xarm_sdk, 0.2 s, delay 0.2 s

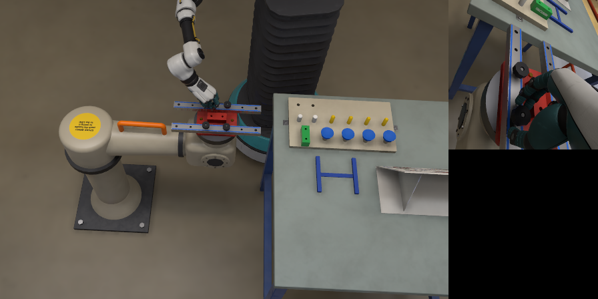R 385 -436 913, 0 -1 -100, 53 84 0, 33, tips 16 23 124, 24 71 126, 7 71 125, -10 40 62, -22 40 56. Base. Camera 1456 -540 2524, -47 8 -88, 13 99 2
arm.set_servo_cartesian([385.2, -436.2, 913.0, -179.8, 0.3, 147.7])
arm.set_gripper_position(290)
arm.move_thumb(15.9, 23.2, 124.2)
arm.move_index(23.9, 70.6, 125.5)
arm.move_middle(6.6, 71.3, 125.0)
arm.move_ring(-9.5, 40.3, 62.3)
arm.move_little(-21.7, 39.7, 56.4)
base.move(0.0, 0.0, 0.0)

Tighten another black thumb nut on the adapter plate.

arm.set_servo_cartesian([387.3, -434.1, 912.8, -179.9, 0.3, 186.6])
arm.set_gripper_position(218)
arm.move_thumb(14.8, 27.1, 124.2)
arm.move_index(23.9, 65.6, 125.5)
arm.move_middle(6.6, 67.3, 125.0)
arm.move_ring(-9.5, 40.3, 66.4)
arm.move_little(-20.7, 38.6, 59.4)
